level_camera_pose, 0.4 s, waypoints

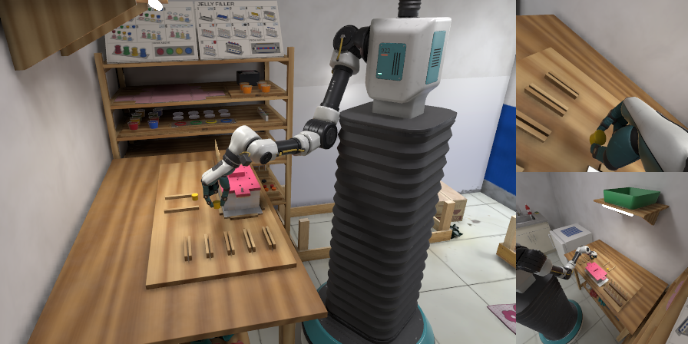R -141 533 998, 0 100 0, -98 0 -20, 8, tips 15 29 124, 16 60 125, 6 45 63, -10 42 56, -22 41 51. Base. Camera 630, -1 39 92, 100 2 0
R465633500500600500402500480008t500500500i500500500m500500500r500500500l500500500 B500500500

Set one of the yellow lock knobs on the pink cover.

R470618505500600500404500472000t501516496i501484495r500502499l501499500 B500499500
